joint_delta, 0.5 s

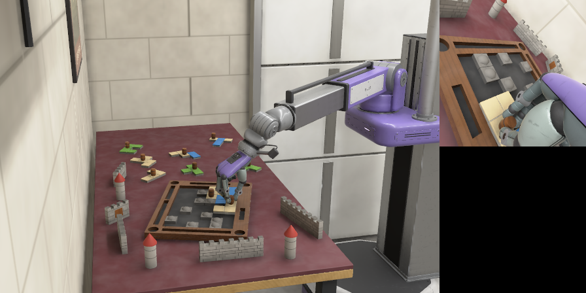R joints -35 88 278 -19 -57 30, 773 463 52, -1 -5 -100, 98 19 -2, 8, tips 15 35 122, 23 60 122, 6 57 122, -8 29 64, -17 31 56. Torso joints 608. Base. Camera 1128 1816 672, -22 -92 -32, -97 23 -1

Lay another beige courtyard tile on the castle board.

R508488486519546507492t500517493i498490497m499489495r500500499l500500501 B500500500
